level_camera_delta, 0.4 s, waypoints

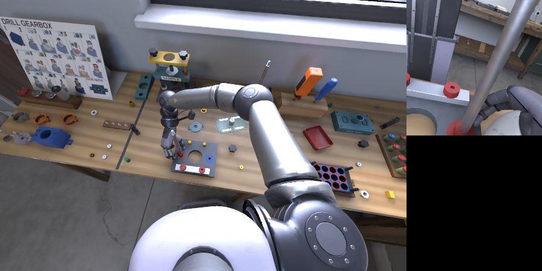R -93 586 225, 40 88 -27, -55 0 -83, 29, tips 12 19 104, 20 59 106, 5 61 105, -8 34 55. Base. Head -6 63. Camera 618, 0 89 45, 100 0 0

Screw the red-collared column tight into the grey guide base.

R501502499500480500501t500500500i500500500m501502501r500500500 B500500500 E500499
